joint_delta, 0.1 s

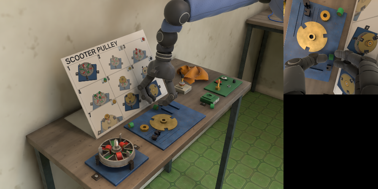R joints 113 40 -107 113 -70 17 158, 716 -125 45, 1 20 -98, 99 11 4, 17, tips 0 -21 159, 15 19 160, -15 19 160. Torso joints 539. Base. Camera 194 655 642, 52 -68 -51, -79 -61 1

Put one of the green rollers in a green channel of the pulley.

R496502499500505497483499t500500500i500500500m500500500 B500500500
